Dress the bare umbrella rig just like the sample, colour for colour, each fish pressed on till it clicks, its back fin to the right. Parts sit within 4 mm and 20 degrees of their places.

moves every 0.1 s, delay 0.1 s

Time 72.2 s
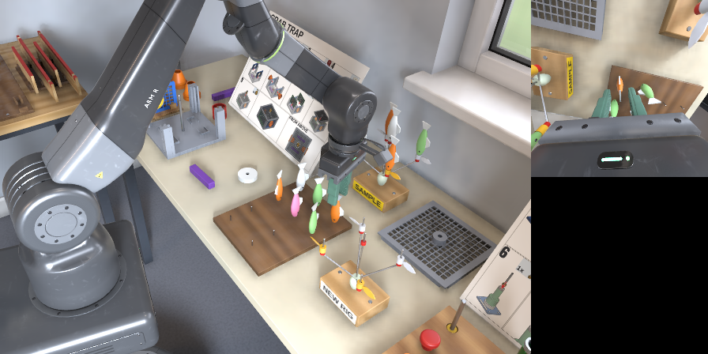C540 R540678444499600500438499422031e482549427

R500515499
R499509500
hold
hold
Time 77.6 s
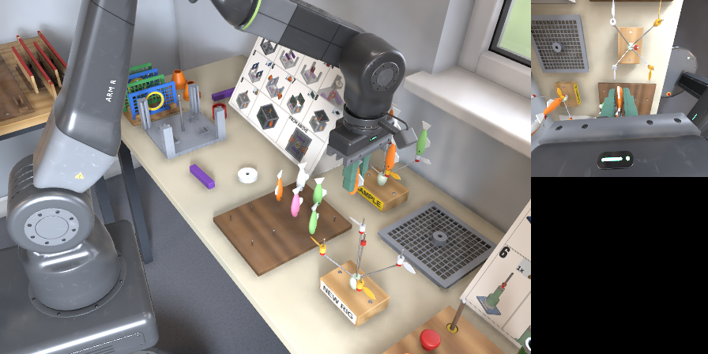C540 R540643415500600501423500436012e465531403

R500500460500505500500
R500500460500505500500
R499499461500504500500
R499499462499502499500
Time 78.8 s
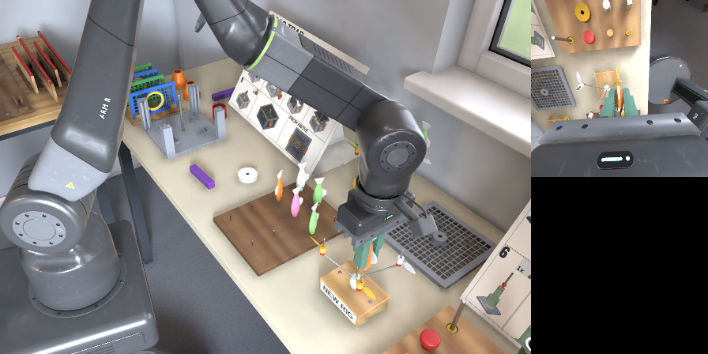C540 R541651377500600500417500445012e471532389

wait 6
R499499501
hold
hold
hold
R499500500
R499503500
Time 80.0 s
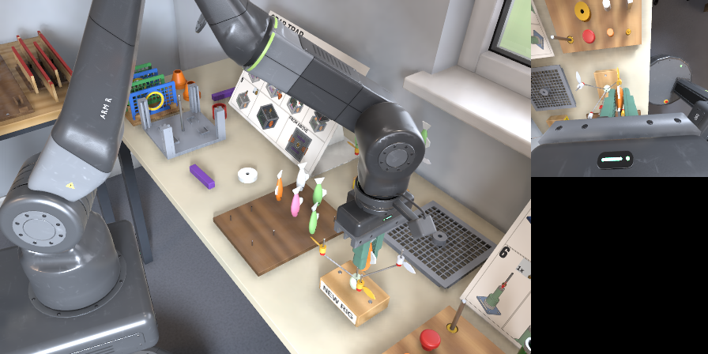C540 R541651378500600500417500445012e471532390

R499505500
R499505501
R498504501
R498504500
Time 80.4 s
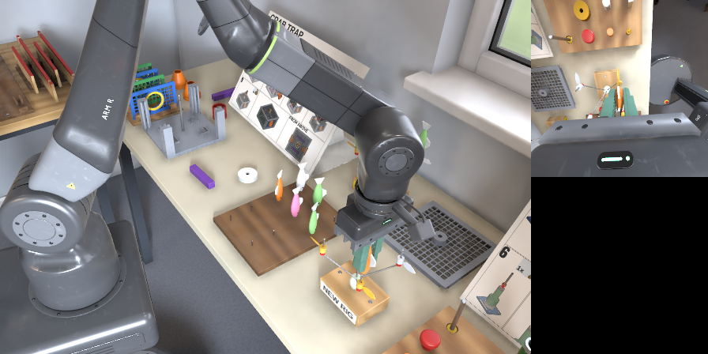C540 R541653378500600500417500445012e472533390

R498503500
R499503500
R499502500
R499502500
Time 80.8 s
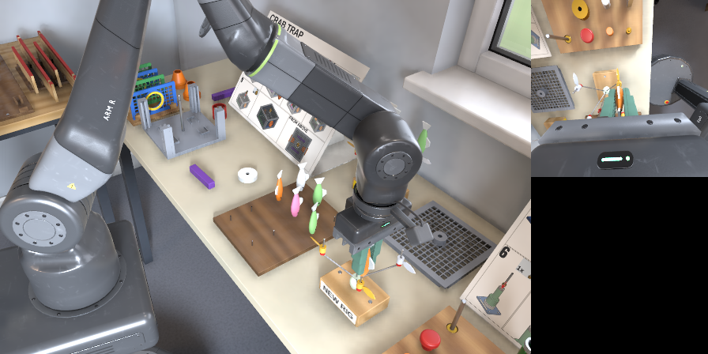C540 R540655378500600500417500445012e473534390

R498502500
R498503500
R498503500
R499504501
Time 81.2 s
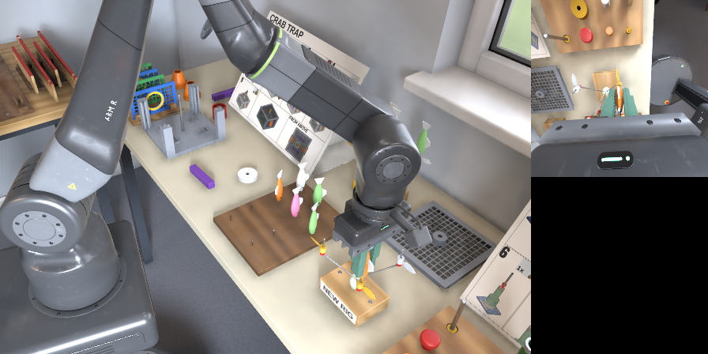C540 R540656378500600500417500445012e474534390

R499504501
R499504500
R498503500
R499503500
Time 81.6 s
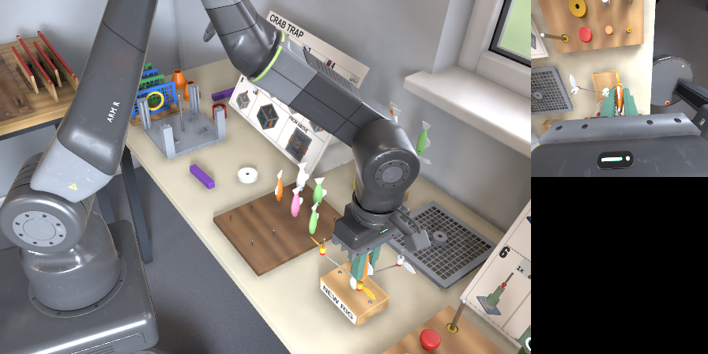C540 R540658378500600500417500445012e475535390

R499503500
R499503500
hold
hold
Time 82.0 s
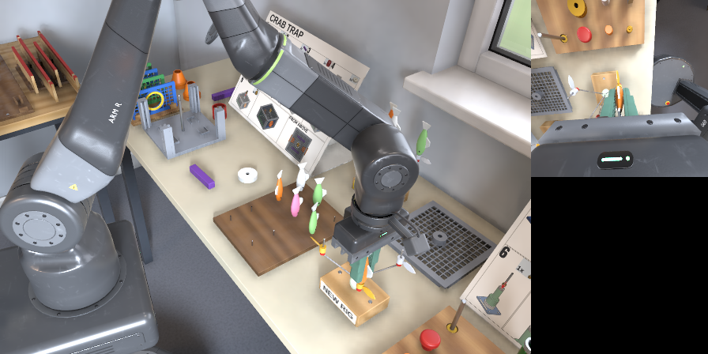C540 R541660378500600500417500445012e476535390

hold
hold
hold
R498502500
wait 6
R498501500
R498500500
hold
hold
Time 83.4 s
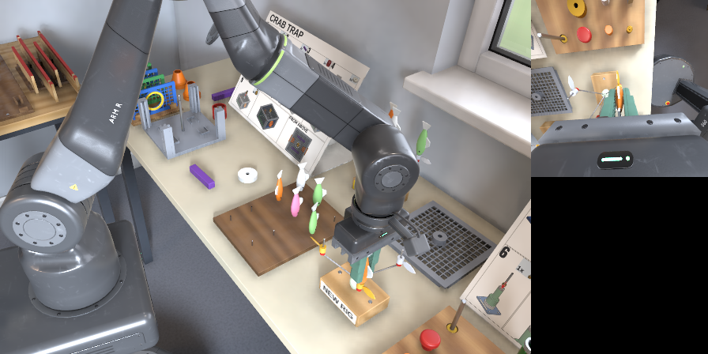C540 R541660378500600500417500445012e476535390

R498499500
hold
hold
hold
hold
hold
R499498500
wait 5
R499498500500500500519
hold
hold
hold
hold
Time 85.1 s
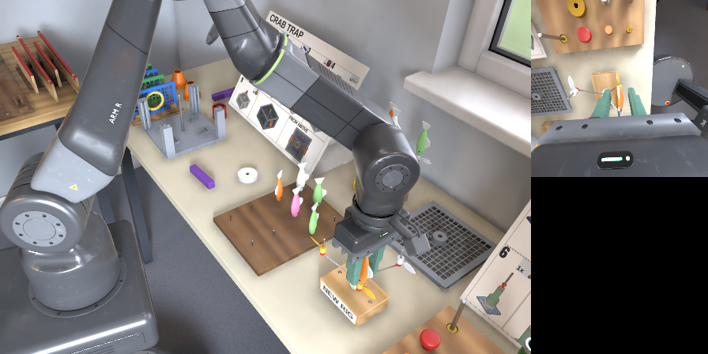C540 R541659378500600500417500445030e476535390

hold
hold
R498499500
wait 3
R499497500
R499495500
R499491500
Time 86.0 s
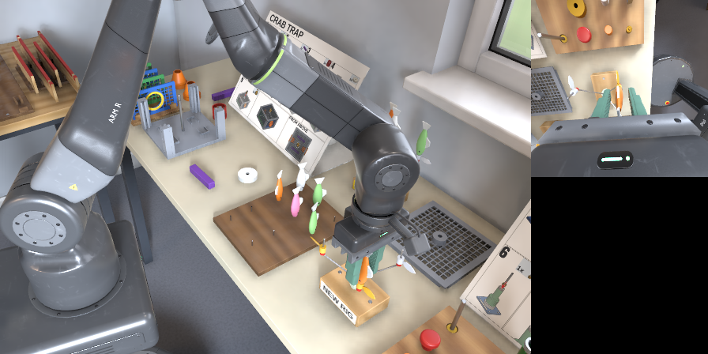C540 R540659378500600500417500445031e476535390

R498488500
R498483500
R498480500
R499479500
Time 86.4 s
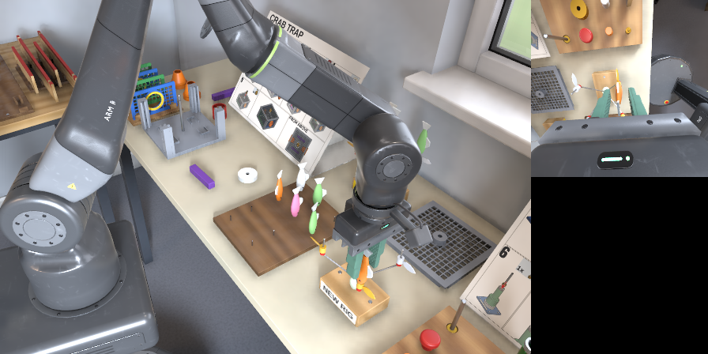C540 R540655378500600500417500445031e473533390

R499479500
R499478500
R499477501
R498479504
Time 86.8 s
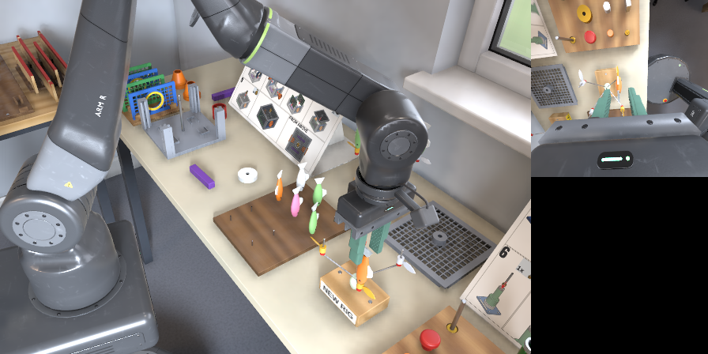C540 R540645377500600500417500445031e467530389

R497482508
R496488513500496500500
R495494518500491500500
R494499520500486500500
